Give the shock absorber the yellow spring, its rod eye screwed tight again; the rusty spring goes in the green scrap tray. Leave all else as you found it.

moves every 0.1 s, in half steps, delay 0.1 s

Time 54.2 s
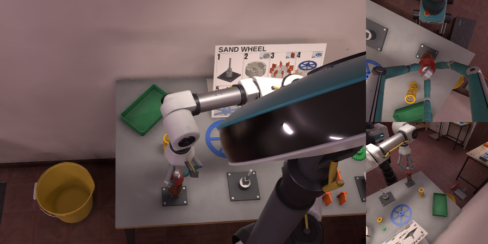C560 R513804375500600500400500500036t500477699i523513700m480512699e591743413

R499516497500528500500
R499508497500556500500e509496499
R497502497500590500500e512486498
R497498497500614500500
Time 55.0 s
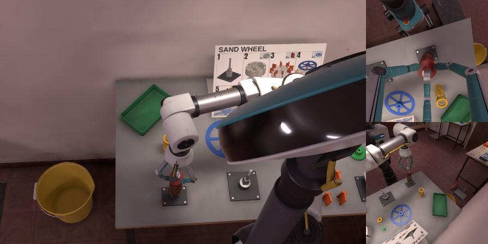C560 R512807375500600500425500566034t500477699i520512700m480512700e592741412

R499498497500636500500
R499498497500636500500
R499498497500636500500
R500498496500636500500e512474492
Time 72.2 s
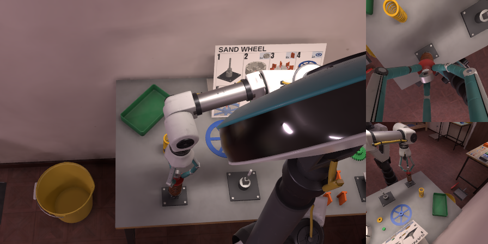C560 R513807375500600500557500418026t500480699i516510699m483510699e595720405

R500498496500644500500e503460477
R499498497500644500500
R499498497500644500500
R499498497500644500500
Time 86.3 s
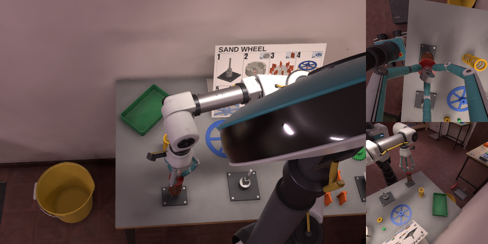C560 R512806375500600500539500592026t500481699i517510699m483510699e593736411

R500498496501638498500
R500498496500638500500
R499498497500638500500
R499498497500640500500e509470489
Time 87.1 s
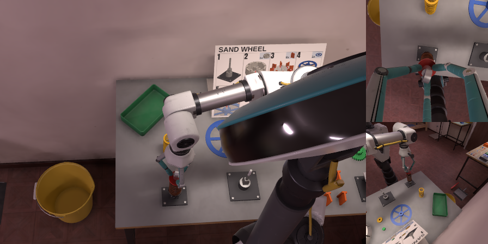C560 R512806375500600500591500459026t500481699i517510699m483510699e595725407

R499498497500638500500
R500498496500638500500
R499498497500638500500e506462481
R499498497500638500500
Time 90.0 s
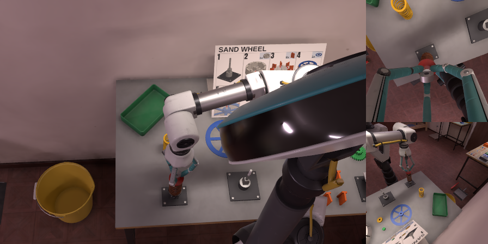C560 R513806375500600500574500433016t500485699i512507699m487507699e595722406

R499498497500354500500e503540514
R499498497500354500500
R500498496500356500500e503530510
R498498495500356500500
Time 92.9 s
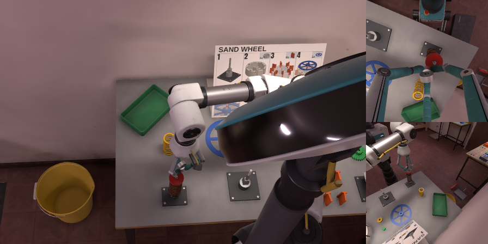C560 R516800380500600500400500507016t500486699i512507699m487507699e597743412

R580508601501532498500
R573526592501534498500e597526479
R551562566501534498500e576536483
R530596538501534498500e554546490
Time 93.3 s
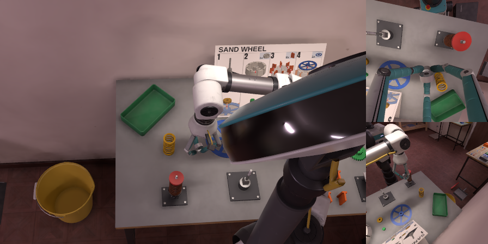C560 R529801396500600500403500526016t500486699i512507699m487507699e615747409

R513624516501532498500e530552495
R503636503501532498500
R501640498502532501500
R500640496502532501500
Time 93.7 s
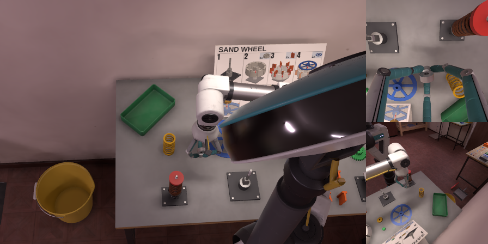C560 R533819402501600499410501544016t500486699i512507699m487507699e620755408

R500634496502530501500i481488492m519488492
R499622497500528500500
R499594497502522501500
R499566497502516501500
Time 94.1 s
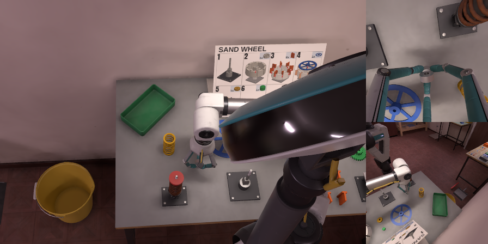C560 R533844402501600499420501560016t500486699i512507699m487507699e621765408

R499538497
R499522497
R499510497
hold
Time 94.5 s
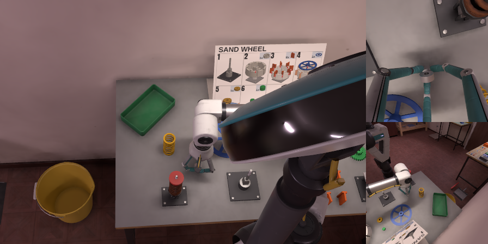C560 R533851402500600500423500564016t500486699i512507699m487507699e621769408

hold
Rt500511496i485492494m514491494
Rt500504499i495497499m505497499
Rt500499500i501500500m499500500
Rt500499500i501501500m499500500
Rt500498500i501501500m499501500
Rt500498500i502501500m498501500
Rt500494500i505503500m495503500
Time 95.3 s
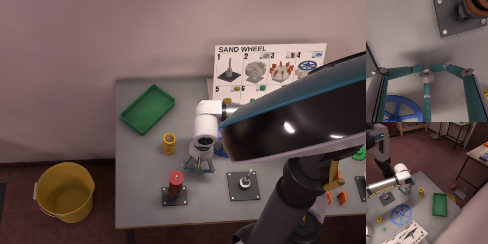C560 R533852402500600500423500564021t500483699i514508699m485509699e621770408

Rt500489500i510506500m490505500
Rt500485500i513508500m487507500
Rt500486500i513507500m488507500
Ri508505500m492505500
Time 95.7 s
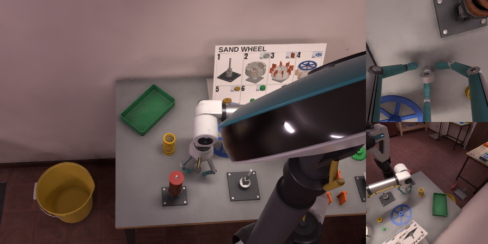C560 R533852402500600500423500564049t500468699i526515699m473515699e621770408

hold
R499494497
R499480497500502500500
R499460497500506500500
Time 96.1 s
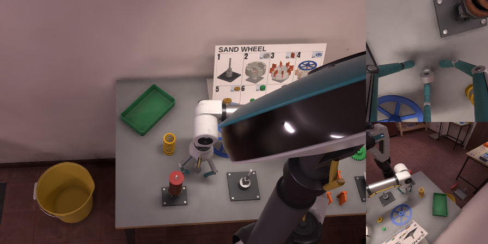C560 R533852402500600500423500564061t500463699i532519699m468519699e621770408

R499428497500512500500e509466499
R499398497500518500500e509452499
R499374497500522500500
R499364497500522500500
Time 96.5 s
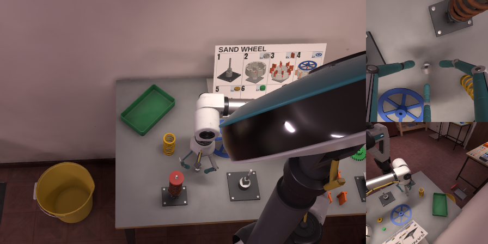C560 R533840402500600500428500570062t500463699i532519699m468519699e621765408

R498360495500524500500
R493358491500524500500
R488360482498526499500e482438501
R480364470499528497500e472436504
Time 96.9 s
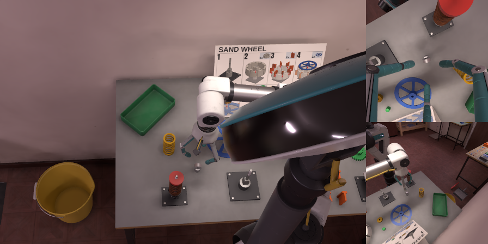C560 R533817401499600500438499579062t500463699i532519699m468519699e621756408

R464378451499530497500
R448396431501532498500
R434434413500530500500
R424470400500528500500
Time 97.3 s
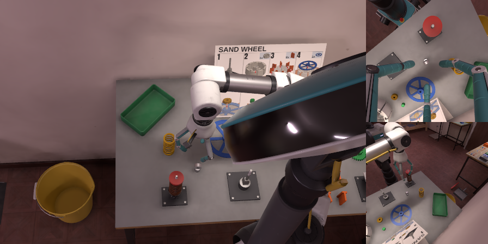C560 R527797393500600500453500588062t500463699i532519699m468519699e613745409

R427514399500528500500
R433546410500528500500e418492510
R455564436500524500500
R474568463499516502500
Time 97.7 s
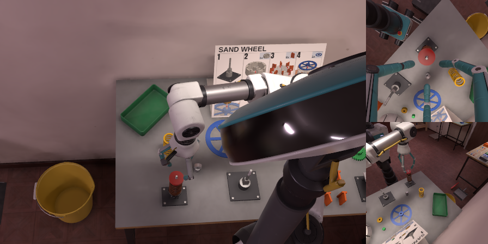C560 R515800378501600500468500595062t500463699i532519699m468519699e596740412

R490560483499510502500
R497550492
R500530496
hold
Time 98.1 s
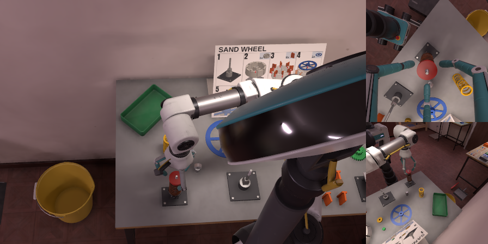C560 R512810375500600500474500596062t500463699i532519699m468519699e592744413

R499504497
hold
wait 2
Rt500504500i496497500m504497500
hold
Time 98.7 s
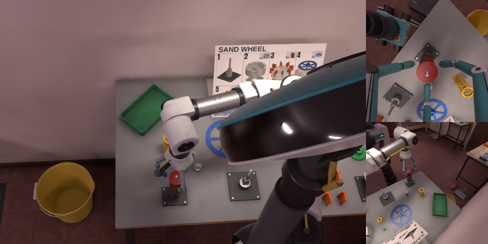C560 R512811375500600500474500597062t500463699i532519699m468519699e592745413

Rt500504500i496497500m504497500
Rt500504500i496498500m504498500
Rt500504500i496498500m504498500
Rt500504500i496498500m504498500
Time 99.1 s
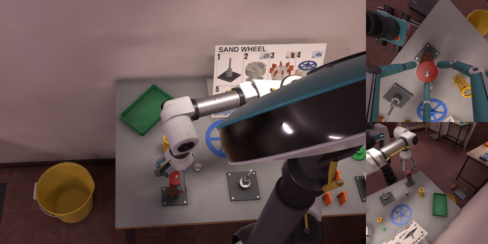C560 R512811375500600500474500596051t500468699i527515699m473515699e592745413

Rt500504500i496498500m504498500
Rt500504500i499500500m501500500
Rt500502500i496498499m504498499
Rt500506498i490494497m510494497
Rt500510497i484490495m516490495
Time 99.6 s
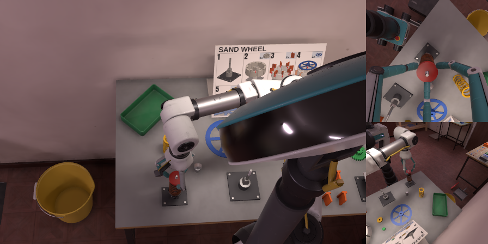C560 R512811375500600500474500596044t500472699i524514700m475514700e592745413

Rt500511497i484490495m517490495
R499490497m516491495
R499478497i485491495
R499466497
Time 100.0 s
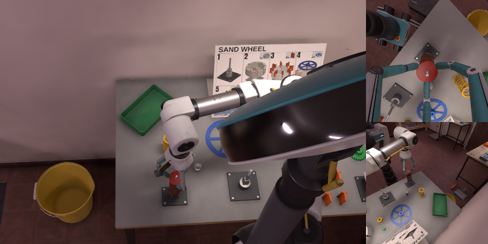C560 R512810375500600500474500596042t500473699i524513699m476513699e592745413

R499458497
R490458494
R473462491
R446472485e450478495
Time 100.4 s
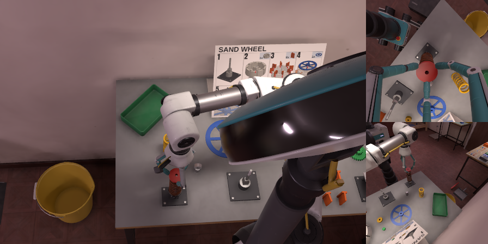C560 R512804375500600500474500597042t500473699i523513699m476513699e592742412

R412482477
R388498472
R373514468
R381540469
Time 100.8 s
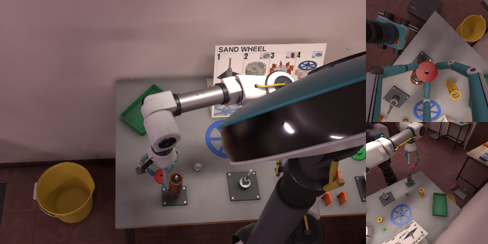C560 R500802373500600500474500597042t500473699i523513699m476513699e579739411

R401574473
R430604480e439554495
R459624490e467564502
R479634494e481566503
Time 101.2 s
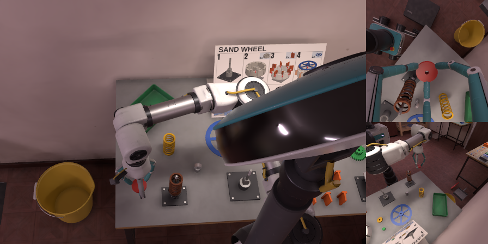C560 R482815368501600500474500597042t500473699i523513699m476513699e561743409

R491638494
R498634495
R500628496
R499606497
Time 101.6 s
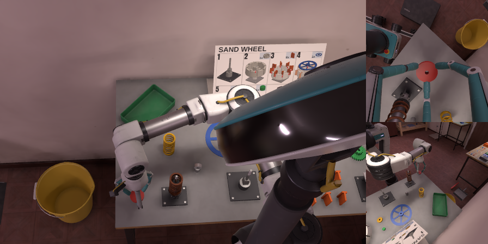C560 R480838368500600500474500597042t500473699i523513699m476513699e558755409

R501578498
R501550498
R500528496
R499514497
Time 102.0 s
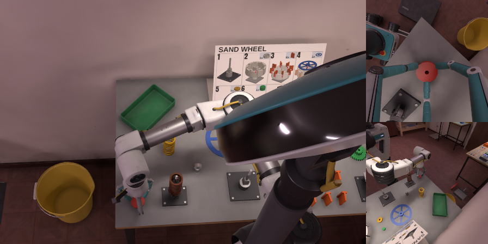C560 R480850368500600500474500597042t500473699i523513699m476513699e558763409

R499506497
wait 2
Rt500506499i492496498m508496498
Rt500500501i500500501m500500501
Rt500499500i501500500m499500500
Rt500498500i501501500m499501500
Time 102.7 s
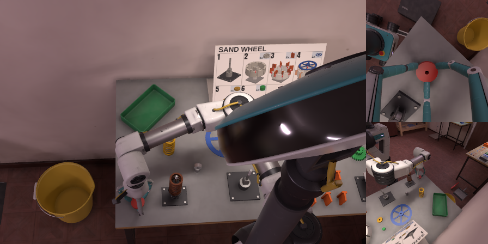C560 R480852368500600500474500596045t500471699i525514700m475514700e557764409

Rt500498499i501501499m498501499
Rt500497500i502501500m498501500
Rt500495500i505503500m495503500
hold
Rt500497500i504502500
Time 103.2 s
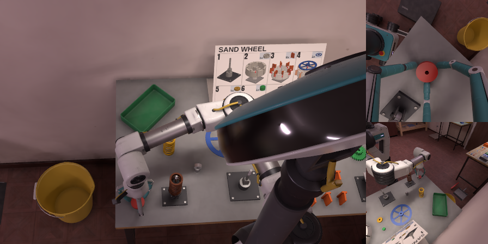C560 R480852368500600500474500596051t500467699i527516699m472516699e557764409

hold
R499488497m499501500
R499472497
R499442497
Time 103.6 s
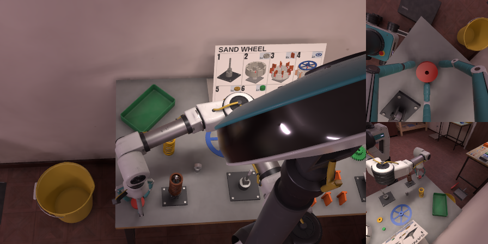C560 R480852368500600500474500596058t500465699i531517699m469517699e557764409

R499412497
R499384497
R499368497
R499360497
